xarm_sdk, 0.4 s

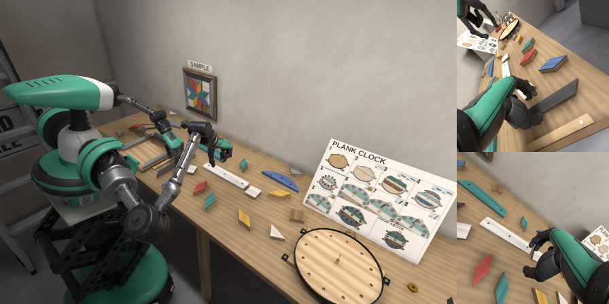R 400 -426 183, -1 0 -100, 100 -1 -1, 43, tips 15 18 124, 24 76 125, 7 76 125, -10 40 66, -21 39 59. L 391 -132 53, 0 0 -100, 2 100 0, 41, tips 15 -19 125, 24 -75 126, 7 -75 126, -10 -40 66, -22 -40 59. Base. Camera -170 -952 764, 63 53 -57, 65 -76 2
right.set_servo_cartesian([400.0, -425.6, 182.8, -179.6, 0.3, 89.5])
right.set_gripper_position(379)
right.move_thumb(14.6, 18.1, 124.5)
right.move_index(23.9, 75.9, 125.4)
right.move_middle(6.6, 75.9, 125.2)
right.move_ring(-9.8, 40.1, 66.1)
right.move_little(-21.1, 39.5, 59.2)
left.set_servo_cartesian([390.7, -132.2, 52.8, 180.0, 0.1, 179.0])
left.set_gripper_position(367)
left.move_thumb(14.6, -18.7, 124.6)
left.move_index(24.0, -75.0, 125.6)
left.move_middle(6.5, -75.2, 125.8)
left.move_ring(-9.5, -40.0, 65.5)
left.move_little(-21.7, -39.5, 59.0)
base.move(0.0, 0.0, 0.0)

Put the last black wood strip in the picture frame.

right.set_gripper_position(382)
right.move_thumb(14.6, 17.9, 124.5)
right.move_index(23.9, 75.8, 125.4)
right.move_middle(6.1, 76.0, 125.2)
right.move_ring(-9.8, 40.1, 66.2)
right.move_little(-21.3, 39.5, 58.6)
left.set_servo_cartesian([395.1, -131.5, 36.7, 180.0, 0.1, 179.0])
left.set_gripper_position(368)
left.move_thumb(14.8, -19.4, 124.4)
left.move_middle(6.6, -74.3, 125.7)
left.move_ring(-9.6, -40.0, 65.2)
left.move_little(-21.6, -39.5, 59.1)
